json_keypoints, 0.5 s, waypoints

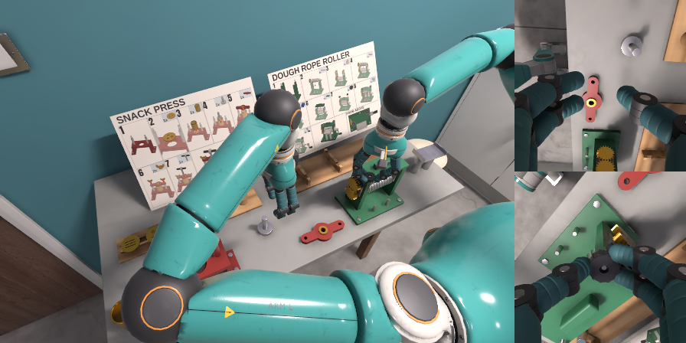R 363 13 164, 0 0 -100, 68 73 0, 15, tips 0 -15 145, 12 15 145, -12 18 146. L 365 283 222, -1 0 -100, 100 0 -1, 28, tips 0 23 145, 12 -22 147, -12 -22 147. Base. Camera 54 446 726, 61 -24 -75, -41 -91 -5
{"right": {"points": [363.3, 13.2, 284.0, 351.3, 0.5, 164.0, 374.9, 25.9, 164.0], "thumb": [0.0, -15.2, 144.9], "index": [11.5, 15.4, 145.4], "middle": [-11.5, 17.8, 146.3]}, "left": {"points": [366.1, 283.3, 341.6, 388.5, 283.5, 221.3, 340.7, 283.5, 222.0], "thumb": [0.0, 23.1, 145.4], "index": [11.5, -21.6, 146.8], "middle": [-11.5, -21.9, 146.9]}, "base": [0.0, 0.0, 0.000]}

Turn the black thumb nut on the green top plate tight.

{"right": {"points": [364.2, 14.1, 284.7, 354.6, 16.0, 164.6, 375.0, 13.6, 164.7], "thumb": [0.0, 7.7, 133.2], "index": [11.5, -1.5, 138.3], "middle": [-11.5, -2.1, 138.2]}, "left": {"points": [366.9, 283.2, 341.0, 389.3, 283.4, 220.7, 341.1, 283.4, 221.4], "thumb": [0.0, 23.7, 145.4], "middle": [-11.5, -22.5, 146.8]}, "base": [0.1, 0.1, 0.000]}
